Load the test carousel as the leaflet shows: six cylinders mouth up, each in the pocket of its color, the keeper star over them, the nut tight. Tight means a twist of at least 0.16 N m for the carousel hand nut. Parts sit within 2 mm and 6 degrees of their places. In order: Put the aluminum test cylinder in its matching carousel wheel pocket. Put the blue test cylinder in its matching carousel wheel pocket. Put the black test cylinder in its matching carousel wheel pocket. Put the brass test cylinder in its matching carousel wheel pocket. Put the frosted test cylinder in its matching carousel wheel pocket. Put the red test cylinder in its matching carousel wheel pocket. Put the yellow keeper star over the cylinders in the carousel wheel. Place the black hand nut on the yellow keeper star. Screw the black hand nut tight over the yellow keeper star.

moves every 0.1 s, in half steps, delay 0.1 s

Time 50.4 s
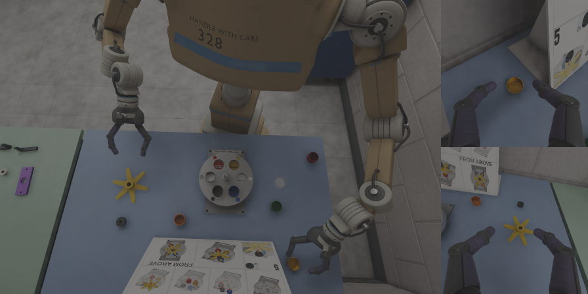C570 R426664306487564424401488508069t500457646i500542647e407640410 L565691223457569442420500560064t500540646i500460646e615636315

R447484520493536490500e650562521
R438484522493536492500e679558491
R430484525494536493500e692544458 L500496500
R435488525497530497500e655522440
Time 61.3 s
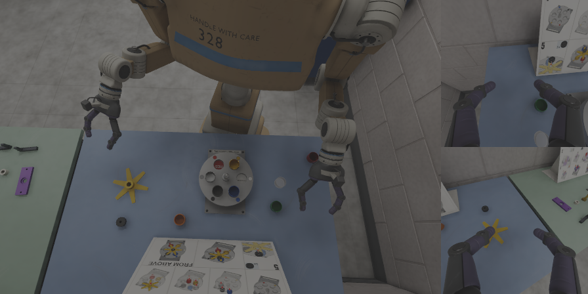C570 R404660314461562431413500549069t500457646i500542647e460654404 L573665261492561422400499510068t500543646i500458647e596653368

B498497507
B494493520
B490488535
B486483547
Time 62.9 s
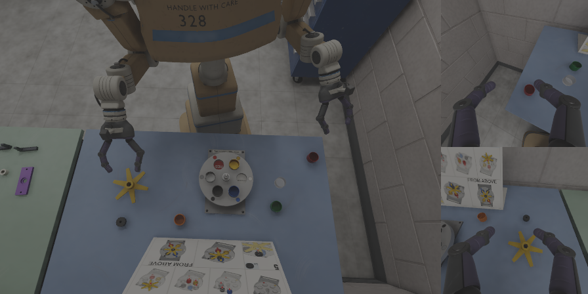C570 R427660290501562421400500498069t500457646i500542647e431654396 L600665330533561428409500458068t500543646i500458647e566653433

hold
hold
hold
L496498501t500499500i500501500
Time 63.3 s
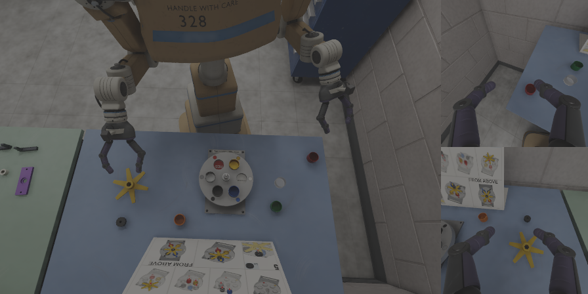C570 R428660289501562421400500498069t500457646i500542647e431654396 L601665330533561428409500458068t500543646i500458647e566653433

L485504490500506500500t500497500i500504500
L470510475500514500500t500492500i500511499
L453516462502524499500t500497500i500505500e559496489
L439522449502532501500t500501500i500498500e572496475
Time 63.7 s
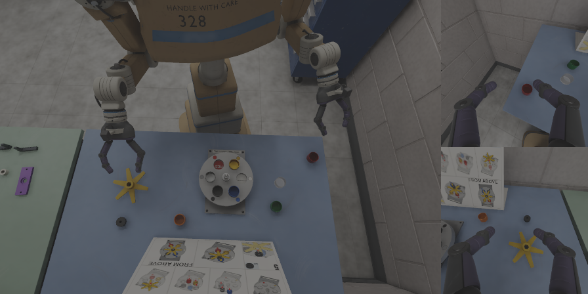C570 R427660290501562421400500498069t500457646i500542647e431654396 L596667326528562426407500464057t500538646i500464646e571653432

L432528445504536501500e559500458
L427530442505538503500e538502443
L424530439505538503500e522504433
L421532438504538501500
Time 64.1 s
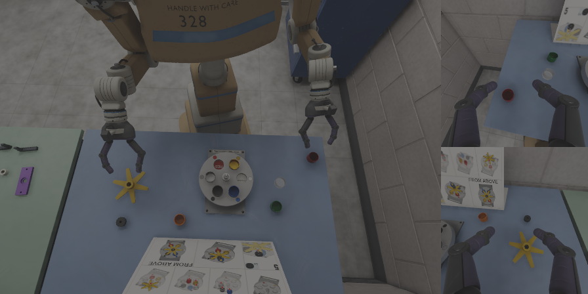C570 R428659289501562421400500498069t500457646i500542647e431654396 L582673313508564424401501490063t500540646i500460647e579653420

L421534438504538501500
L423538435504536501500
L435544442504530501500
L451548452504522501500
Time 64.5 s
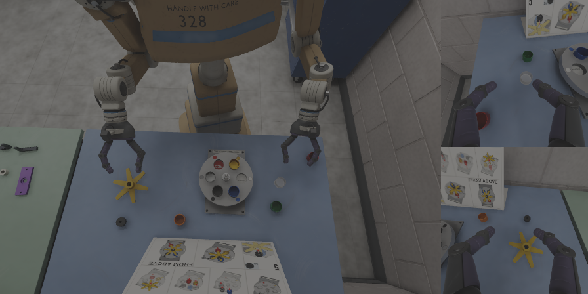C570 R428660290501562421400500498069t500457646i500542647e431654396 L567680300491567426401501513064t500541646i500460647e579653408

L470544467502514501500
L487534483
L494520493
L498506499500502500500
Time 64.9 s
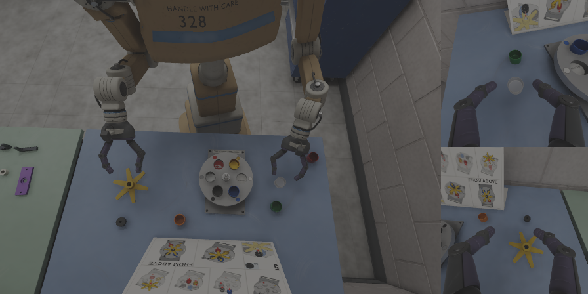C570 R428660290501562421400500498069t500457646i500542647e431654396 L560691292482568429403500524064t500541646i500460647e577653400

hold
hold
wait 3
L501498504
hold
